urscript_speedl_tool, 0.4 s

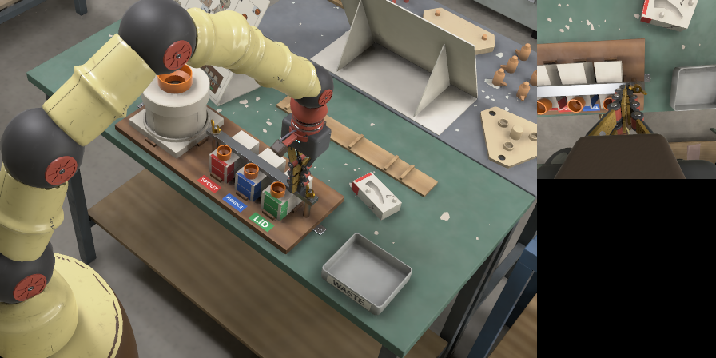R 140 1217 1068, 1 100 0, 75 -1 -66, 0. Camera 1316, 5 75 66, 100 -6 0

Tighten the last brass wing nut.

speedl(in_tool([0.005, 0.056, -0.058, 0.01, 0.00, -0.25]), a=5)
rq_move(193)
